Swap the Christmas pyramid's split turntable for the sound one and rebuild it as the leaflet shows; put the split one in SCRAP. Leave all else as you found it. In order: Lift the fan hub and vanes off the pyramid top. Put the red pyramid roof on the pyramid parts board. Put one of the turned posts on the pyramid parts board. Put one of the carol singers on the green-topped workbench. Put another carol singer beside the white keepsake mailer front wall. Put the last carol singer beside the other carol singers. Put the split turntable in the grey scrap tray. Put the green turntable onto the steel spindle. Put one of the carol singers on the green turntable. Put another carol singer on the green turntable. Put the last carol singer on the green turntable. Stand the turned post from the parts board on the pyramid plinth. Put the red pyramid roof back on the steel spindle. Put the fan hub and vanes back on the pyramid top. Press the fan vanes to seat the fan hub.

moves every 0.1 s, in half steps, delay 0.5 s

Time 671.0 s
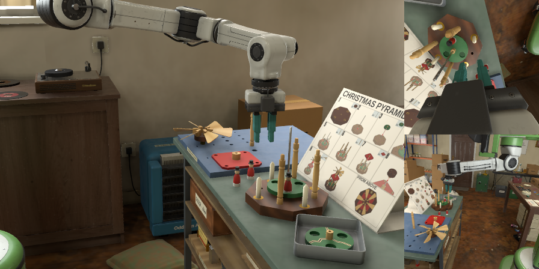C517 R535602559501600499403501477026e485533624

R497562528500484500500
R499538508e498514496
Re504500498
hold
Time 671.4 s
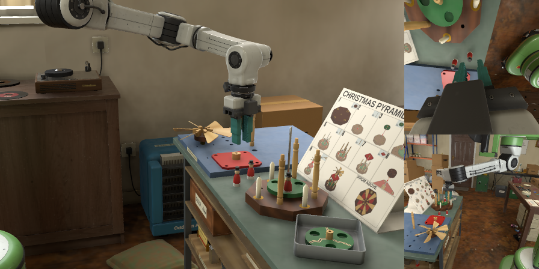C517 R526615579500600500423500436026e470541637

hold
hold
R500508500
R500520500
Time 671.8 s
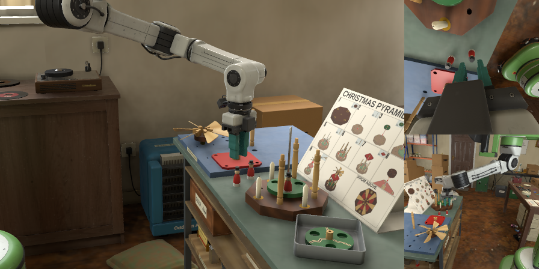C517 R525624583500600500428500431026e468545638

R500534500
R500542500
R500536500
R500526500500500500474
R500512500
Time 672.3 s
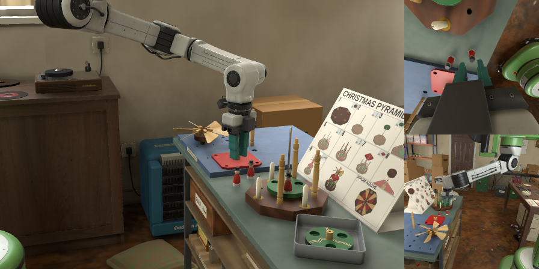C517 R525625583500600500428500431026e468546637

hold
hold
hold
hold
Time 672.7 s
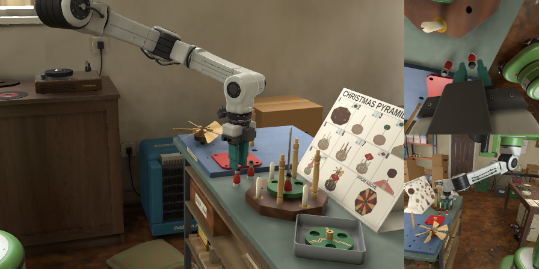C517 R526633582500600500427500431026e467551636

hold
hold
R500498500
R500484500
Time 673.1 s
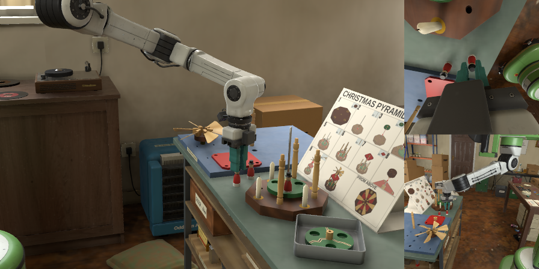C517 R526634582500600500427500431011e467551636

R502464500502498500500
R516434498500490500500
R532410497500482500500e522450502
R552398493500470500500e537446488
R567400485500458500500e546452475
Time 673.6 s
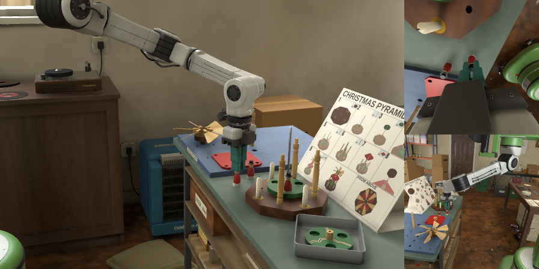C517 R526633582500600500427500431010e467550636

R578408474500450500500e558456458
R585416465500442500500e561458448
R590426453500436500500e568464431
R589440441500432500500e566470419
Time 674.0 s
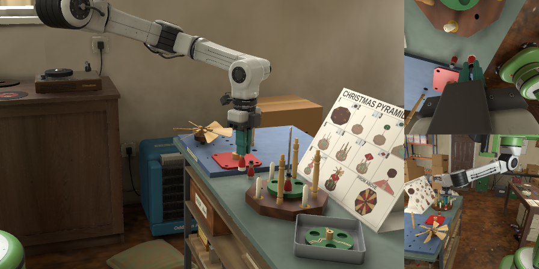C517 R532616582500600500437500422010e472541636

R583464429500432498500e567478407
R573490426500436498500
R552532441502454498500
R528568461502472498500
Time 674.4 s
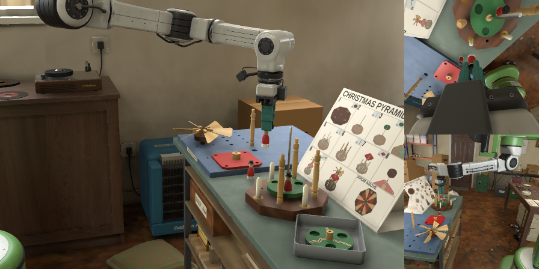C517 R550598575499600500474500403010e485533624

R510594483500488498500
R502602496
R500582502
R500552500
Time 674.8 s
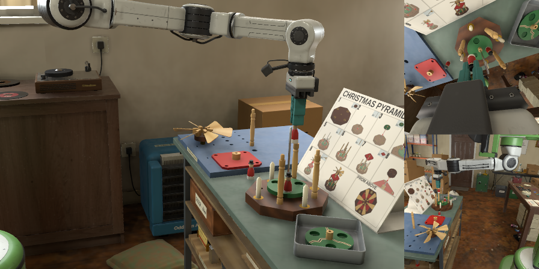C517 R565595560499600500518500402010e496531605

R498524500
R498508500
hold
hold
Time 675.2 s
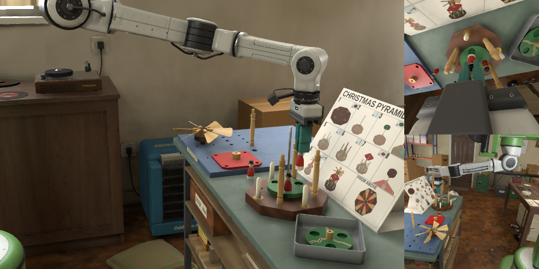C517 R566615558500600500523500403010e496542599

R500510500e500496498
R500520500500500498500
R500524500
R500522502
R500514500
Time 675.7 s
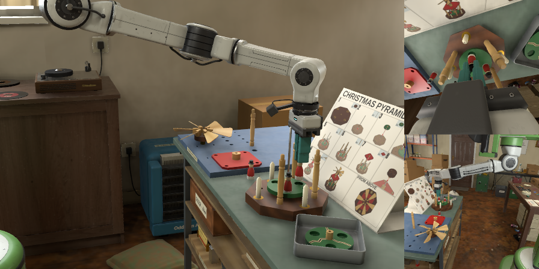C517 R566618558500600500523500403010e496543599

R500504500
hold
hold
hold
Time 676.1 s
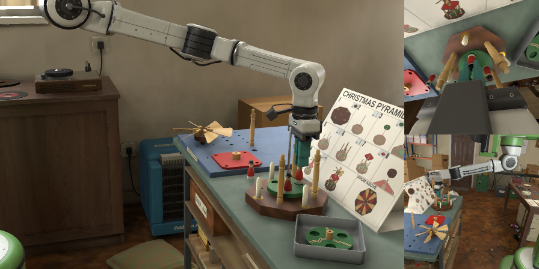C517 R566622558501600500523500403010e496545598

R500500500500500500516
hold
hold
hold
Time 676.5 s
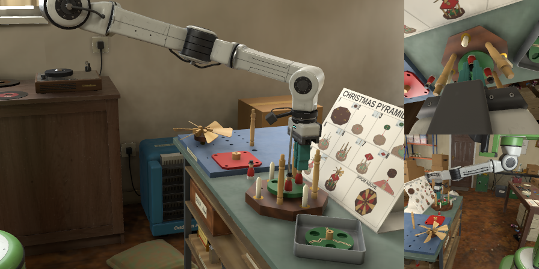C517 R566623558501600500523500403010e496545598

hold
hold
R500496500
R500484500
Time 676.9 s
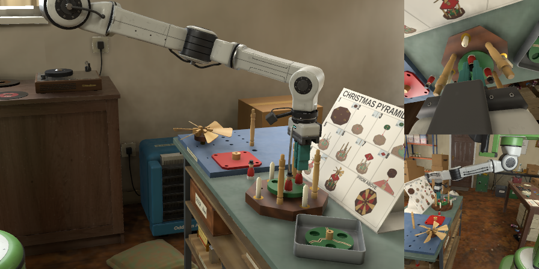C517 R566623558501600500523500403010e496545598

R500468500
R498438502500498500500
R495414507500496500500
R486398518498486500500e494452545
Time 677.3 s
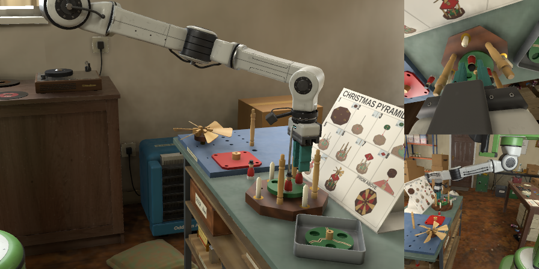C517 R566623558501600500523500403026e496545598

R473400533500476500500e484450560
R457418556500462502500e467460578
R443446574500448502500e454478587
R434480587498440502500e441496592
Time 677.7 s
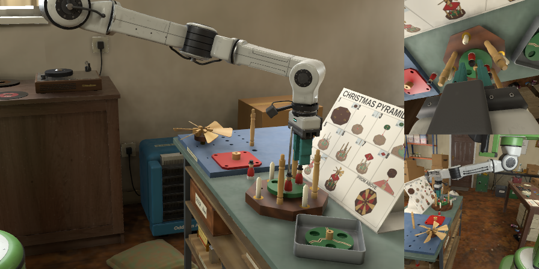C517 R566614559501600500524500403026e496540602

R430508589498438502500
R432536589500438502500
R436554583500442502500
R443570572500448502500
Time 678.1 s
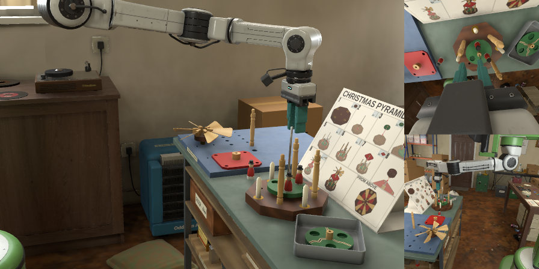C517 R559595568501600500544499410026e490532617

R452582561500458502500e443548534
R470590539500472502500e459546516
R484588520500486500500e478544500
R495570507e491534493
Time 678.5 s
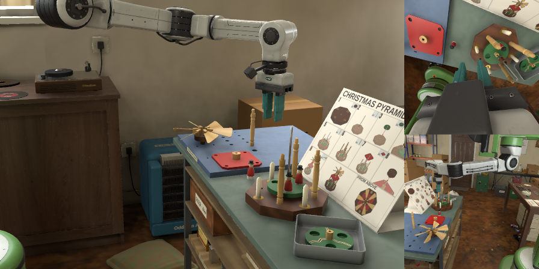C517 R545598586501600500579500438026e475537634

R498542502
R500518500
R500506500
hold
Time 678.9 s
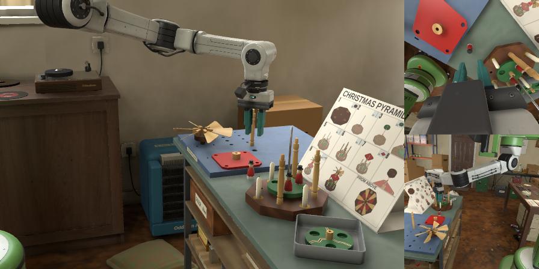C517 R537616597500600500592500462026e466547638

hold
R500508500
R500518500
R500532500
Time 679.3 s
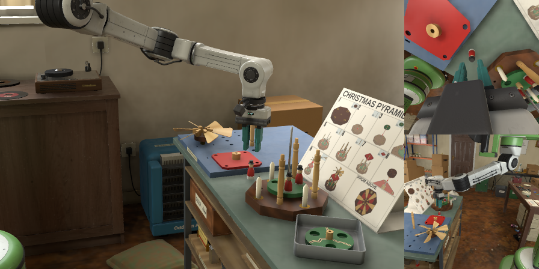C517 R537624598500600500593500462026e466550637

R500540500
R500538500
R500526500500500500474
R500512500
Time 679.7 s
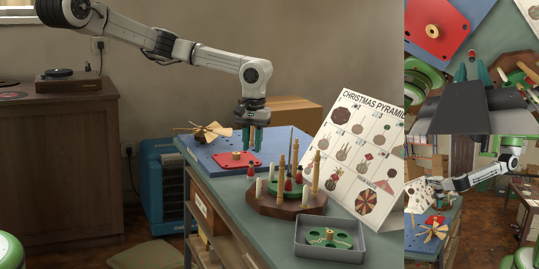C517 R537625598500600500593500462026e466551637

hold
R500500500
hold
hold
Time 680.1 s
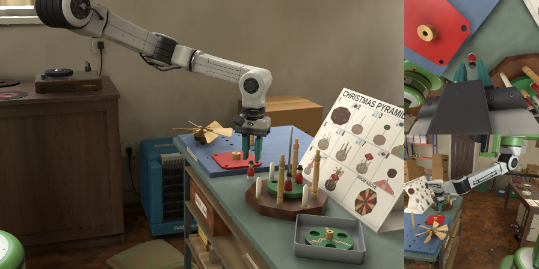C517 R537633598500600500593500462026e466555635

R500498500
R498488496500498500500
R497474488500492500500e503486506
R495460466500478500500e510482501
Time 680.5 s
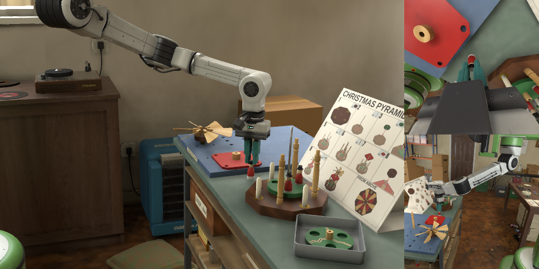C517 R537634598500600500593500462011e466555634

R494450442500464500500e517486492
R500448418500448500500e530492479
R511450406500436500500e543496464
R528456401500430500500e555498446
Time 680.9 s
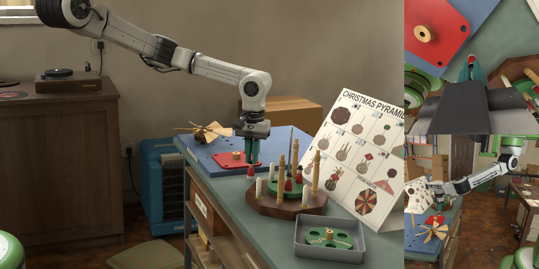C517 R537632597500600500593500464010e466554635

R541464404498428500500e562496436
R550478417498434500500
R550490435500444498500
R538504458500464498500
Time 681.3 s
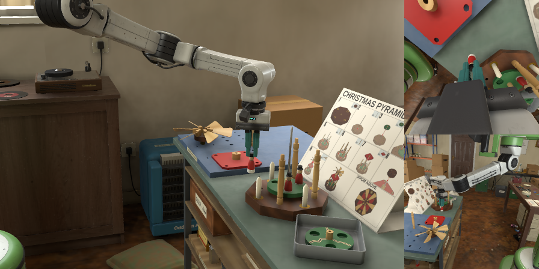C517 R536622584500600500600500493010e472552631

R522512480500480498500
R510510495
R504502498
hold
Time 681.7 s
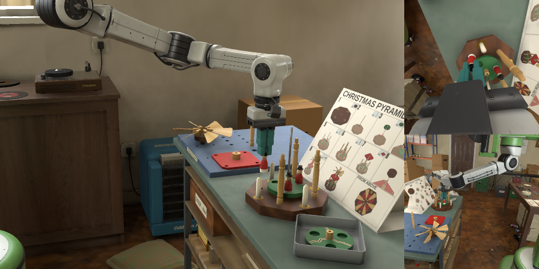C517 R545616565499600500591501542010e484552617

hold
R500510500502500502500
R500520498
R500526498
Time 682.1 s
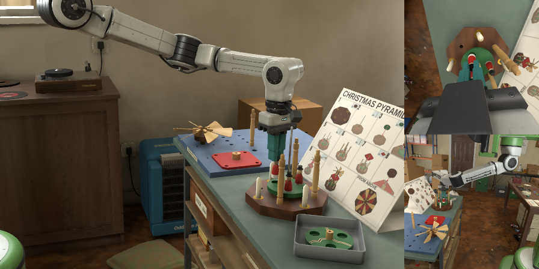C517 R549618561500600500584500554010e486553613

R500524500
hold
R500504500
hold
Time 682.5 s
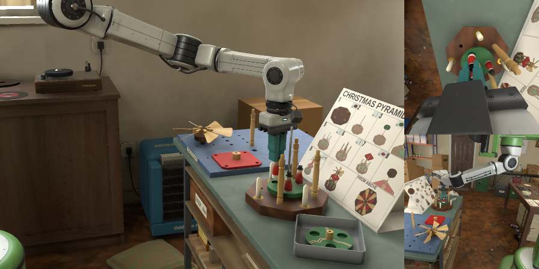C517 R550619561499600501585500553010e486553612

hold
hold
R500500500500500500516
hold
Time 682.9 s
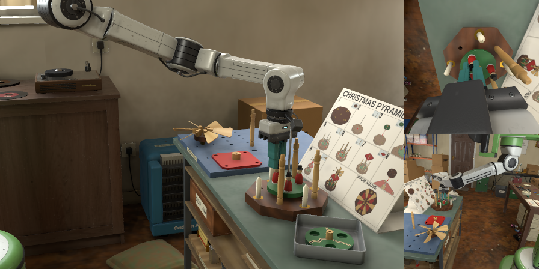C517 R550623560499600501585500553010e486555611

hold
hold
hold
hold
